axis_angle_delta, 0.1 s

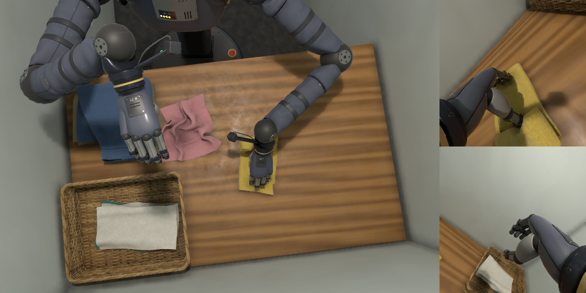R 536 6 482, 48 14 -87, 83 25 50, 40, tips 15 19 124, 21 74 126, 4 74 126, -12 75 122, -27 76 109. L 566 257 19, 0 0 -100, -100 2 0, 96, tips 15 12 123, 21 -106 124, 4 -106 125, -13 -103 122, -28 -100 105. Base. Camera 604 134 1169, -10 0 -100, -2 100 0

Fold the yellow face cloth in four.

right position: 0.1 0.0 0.0; gripper: 4.0; thumb: 0.0 -0.1 0.0; index: 0.0 0.0 0.0; middle: 0.0 0.0 0.0; little: 0.1 0.0 0.0
left position: 0.3 0.0 -0.1; rotation: -0.21 0.98 -0.07 0.2; thumb: 0.0 0.3 -0.1; index: 0.0 -0.3 -0.2; middle: 0.0 -0.6 -0.1; ring: 0.0 -0.4 0.0; little: 0.0 -0.5 -0.3
base: 0.0 0.0 0.0
